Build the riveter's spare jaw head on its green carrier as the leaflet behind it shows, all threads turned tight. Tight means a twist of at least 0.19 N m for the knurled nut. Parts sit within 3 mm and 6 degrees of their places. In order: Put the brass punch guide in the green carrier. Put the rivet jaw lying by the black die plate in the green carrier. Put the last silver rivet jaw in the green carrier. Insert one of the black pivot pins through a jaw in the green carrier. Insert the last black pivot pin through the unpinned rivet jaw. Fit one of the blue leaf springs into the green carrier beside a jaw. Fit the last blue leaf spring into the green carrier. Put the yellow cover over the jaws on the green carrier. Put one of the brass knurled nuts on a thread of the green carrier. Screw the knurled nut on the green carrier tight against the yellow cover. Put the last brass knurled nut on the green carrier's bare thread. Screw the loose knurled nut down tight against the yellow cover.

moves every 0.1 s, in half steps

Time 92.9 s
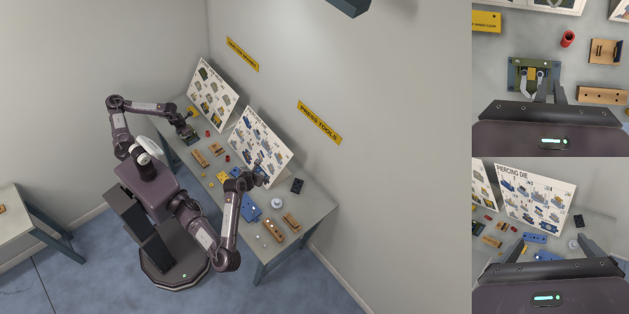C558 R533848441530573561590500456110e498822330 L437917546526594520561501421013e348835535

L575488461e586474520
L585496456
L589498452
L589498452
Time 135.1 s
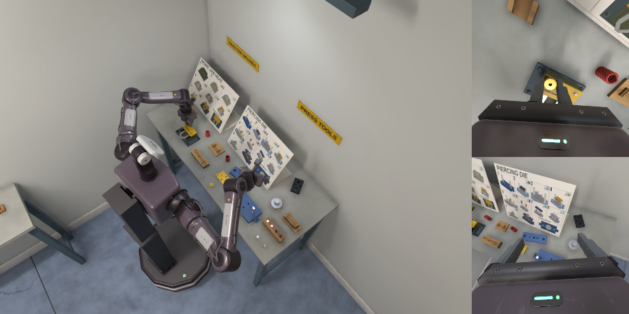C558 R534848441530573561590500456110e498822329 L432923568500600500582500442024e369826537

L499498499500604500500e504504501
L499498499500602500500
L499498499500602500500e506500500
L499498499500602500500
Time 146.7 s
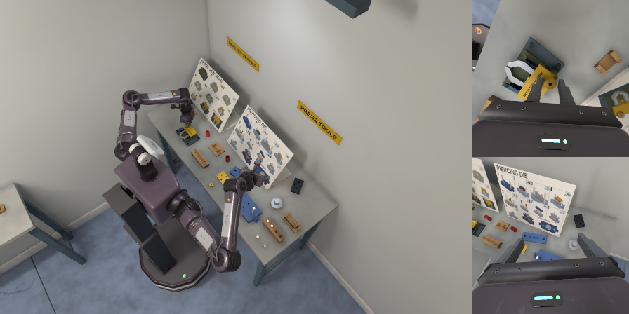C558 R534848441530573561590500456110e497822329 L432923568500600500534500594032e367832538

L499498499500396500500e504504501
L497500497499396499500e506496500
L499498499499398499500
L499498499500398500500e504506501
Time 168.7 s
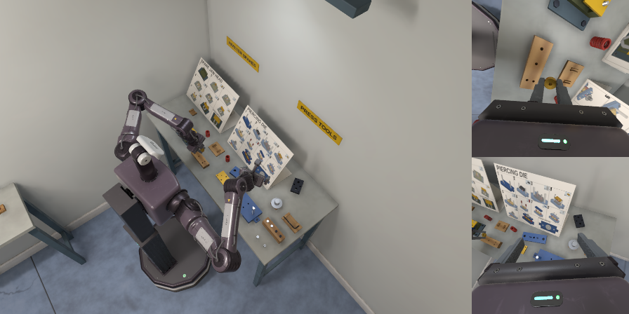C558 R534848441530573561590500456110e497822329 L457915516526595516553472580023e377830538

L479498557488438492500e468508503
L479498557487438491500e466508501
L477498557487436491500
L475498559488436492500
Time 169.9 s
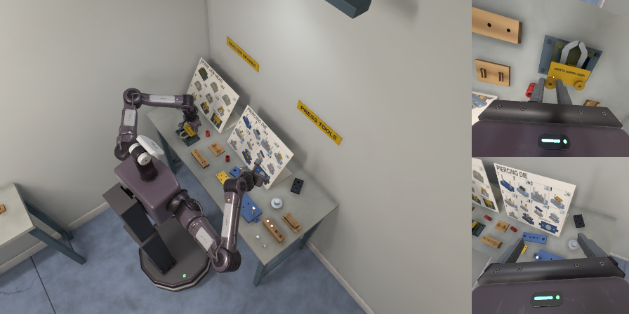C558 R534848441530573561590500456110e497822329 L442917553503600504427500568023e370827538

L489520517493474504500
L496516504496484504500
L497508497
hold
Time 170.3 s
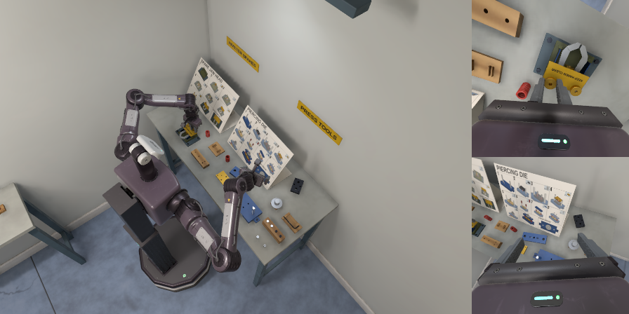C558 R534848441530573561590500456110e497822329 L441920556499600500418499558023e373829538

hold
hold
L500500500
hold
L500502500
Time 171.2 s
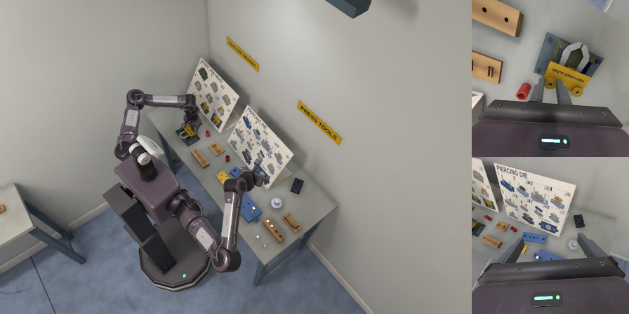C558 R534848441530573561590500456110e497822329 L441921556499600500418499558023e374829538

L499506499
hold
hold
hold
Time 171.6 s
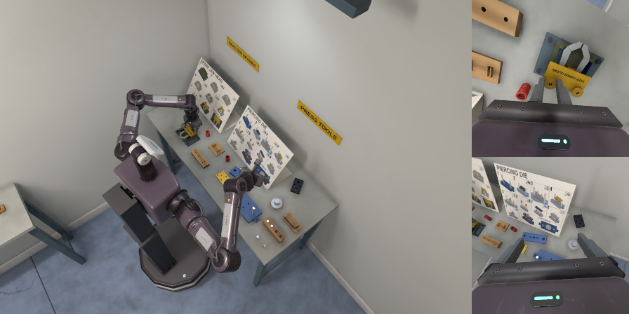C558 R534848441530573561590500456110e498822329 L441922556500600500418500558023e374829538

L497504497500544500500
L497504497500588500500
L497504497500606500500e511486497
L497504497500608500500
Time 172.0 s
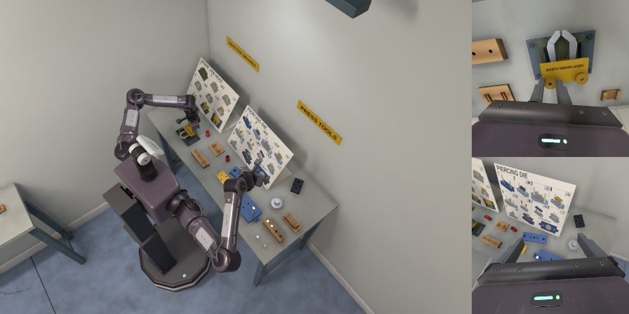C558 R534848441530573561590500456110e498822329 L441922556500600500458500591023e374828538

L497504497501608501500e513480495
L497504497501608501500
L497504497501608501500
L497504497501608501500e507498498
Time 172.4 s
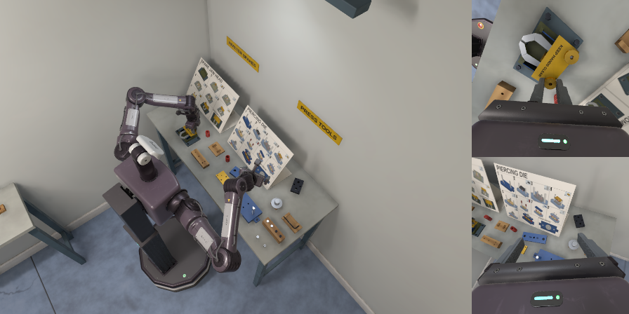C558 R534848441530573561590500456110e498822329 L441922556500600501545499589023e375824537

L497504497501608501500e504508501
L497504497500610500500
L497504497500610500500e506500500
L497504497500608500500e504506501
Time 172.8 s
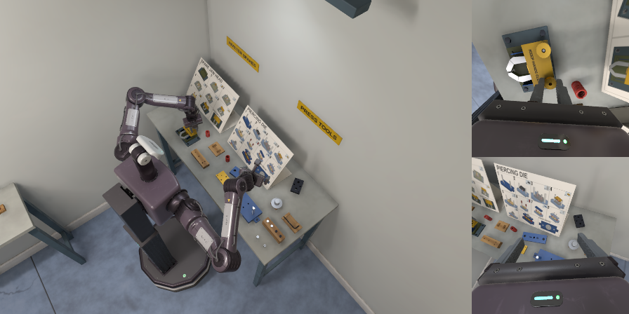C558 R534848441530573561590500456110e497822329 L441922556500600501596500528023e375824537

L497504497500608500500
L497504497500608500500e504506501
L497504497500608503500
L497504497500608503500e507504501
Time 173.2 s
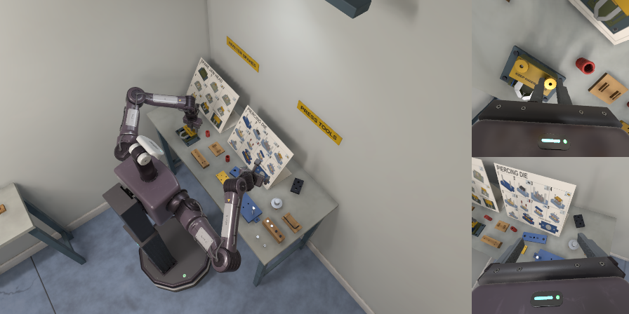C558 R533848441530573561590500456110e498822329 L441922556500600501591500459023e375824537

L497504497500608500500
L497504497500608500500e501506501
L497504497500608503500
L499504499499608501500e507504501
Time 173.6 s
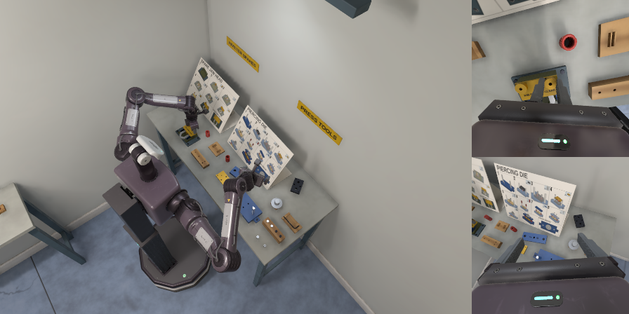C558 R533848441530573561590500456110e498822329 L441922556500600501524501403023e375824537

L499504499499610501500e503508503
L499504499500608500500
L499504499500608500500e503502500
L499504499500608500500
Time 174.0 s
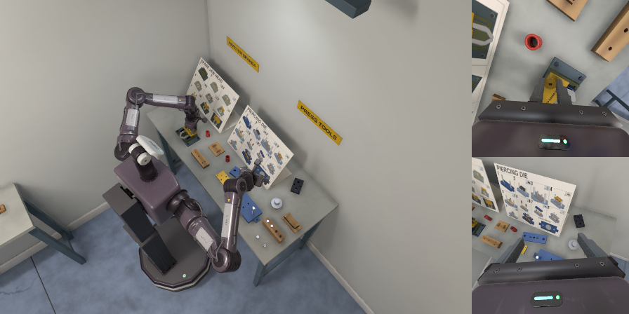C558 R533848441530573561590500456110e498822329 L441922556500600501455501411023e375824537

L497504497500608500500
L497504497501602501500
L497504497501564501500
hold
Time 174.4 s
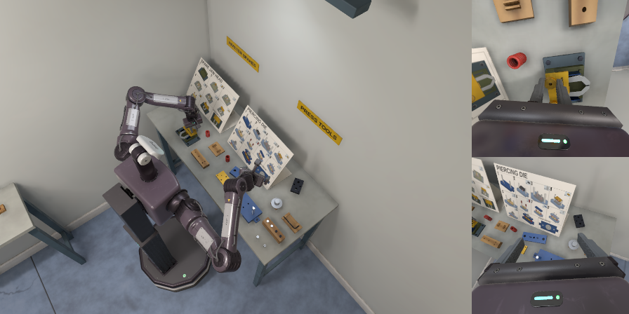C558 R534848441530573561590500456110e498822329 L441922556500600501409501459023e376821536

hold
hold
L497498500
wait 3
L499500499500500500510
L499500499500500500509
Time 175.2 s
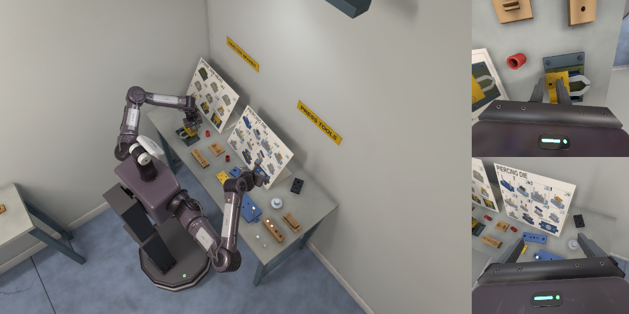C558 R534848441530573561590500456110e498822329 L441922556500600501409500459023e376821536

hold
hold
L497498500500484500500
L496500499499442499500
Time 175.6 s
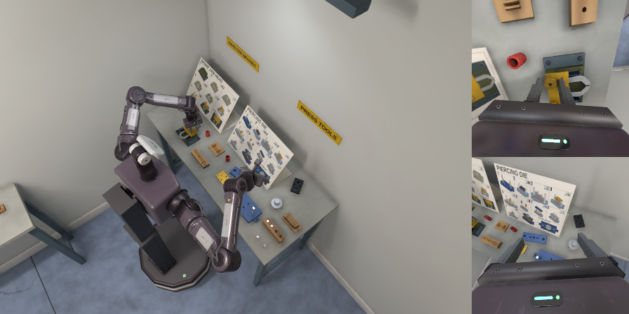C558 R534848441530573561590500456110e498822329 L441922556500600501411500455032e376821536

L497502497499408499500
L497502497500394500500
L499500499501392499500
L499500499501392499500
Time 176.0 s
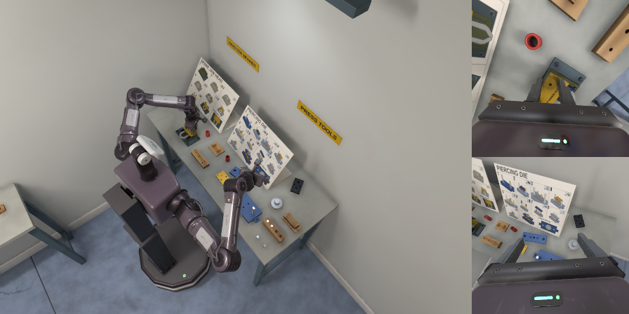C558 R534848441530573561590500456110e498822329 L441922556500600501466501406032e374826538

L499500499500392500500e500514503
L497498500499392499500
L499498499499392499500
L499498499500392500500e501508501
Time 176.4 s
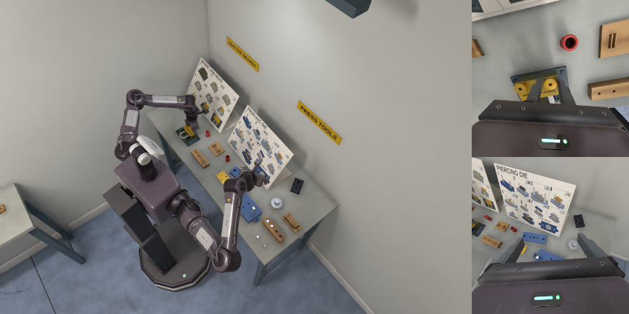C558 R534848441530573561590500456110e498822329 L441922556500600500545500411032e373830538

L499500499500392500500e506496500
L499498499501394499500
L499498499501392499500e506500500
L497500500500392500500e506500500
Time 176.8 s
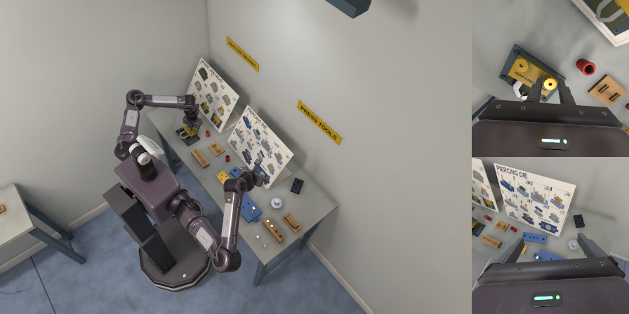C558 R534848441530573561590500456110e498822329 L441922556500600501593500462032e373830538

L499498499500392500500
L499498499499392499500e506500500
L496500499499392499500e504494498
L499498499501394499500e504492498
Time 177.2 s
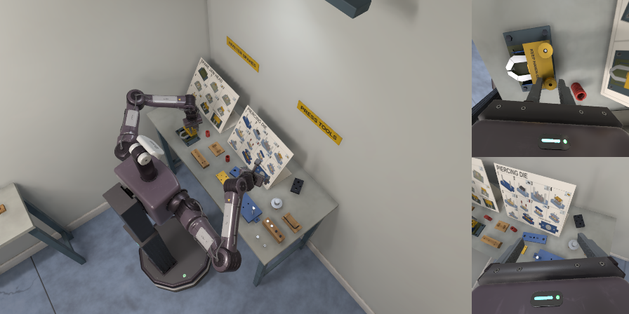C558 R534848441530573561590500456110e498822329 L441922556500600500586500551032e373830538

L499498499500394500500e506498500
L499498499500392500500
L497500500500392500500e506500500
L497500500500392500500
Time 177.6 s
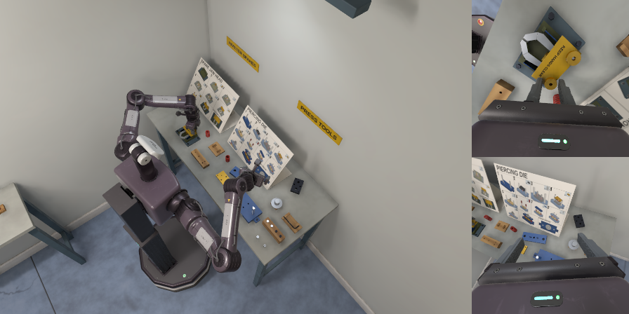C558 R534848441530573561590500456110e498822329 L441922556500600501532499595032e373830538

L499498499500392497500e503502500
L497500497500392497500e503498500
L497498497500392500500
L499498499500392500500e504506501
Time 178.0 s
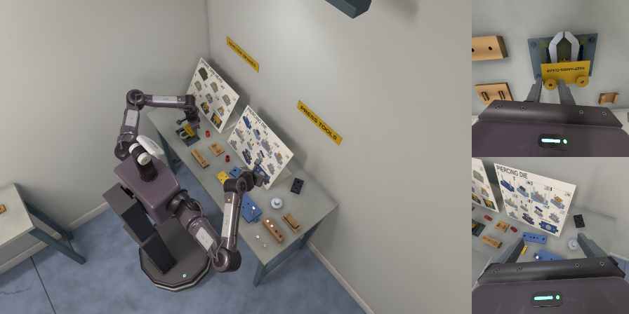C558 R534848441530573561590500456110e498822329 L441922556500600501453499588032e373830538

L497500500499410499500e507494498
L497498500499450499500
L499498499
hold
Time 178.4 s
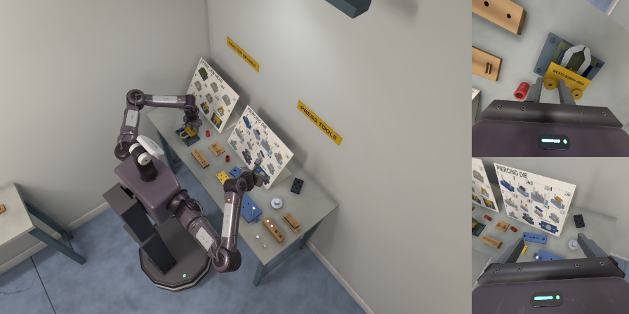C558 R534848441530573561590500456110e498822330 L441922556500600500415500552032e373830538

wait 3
L499500499
hold
hold
L499498499500500500468
hold
hold
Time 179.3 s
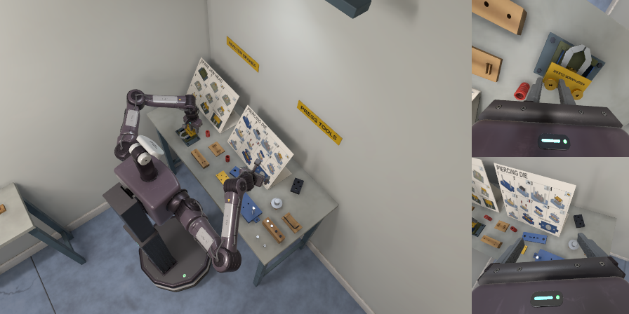C558 R534848441530573561590500456110e498822330 L442922556500600500415500553032e373830538

hold
hold
hold
L499498499501504499500
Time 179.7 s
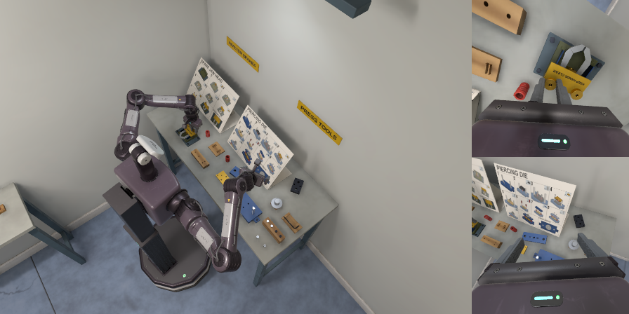C558 R534848441530573561590500456110e498822330 L441922556500600500415500553022e373830538

L499498499501538499500
L499498499500580500500e508484497
L500498497501604501500
L500498497501610501500
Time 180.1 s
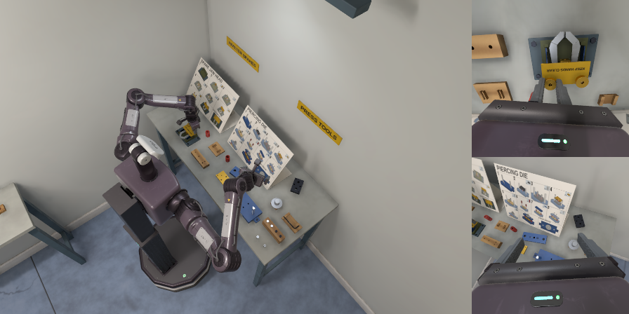C558 R533848441530573561590500456110e498822330 L441922556500600500460500592022e374827538

L500498497501610501500e513482495
L498498496501610501500
L498498496501610501500e507494498
L498498496500610500500
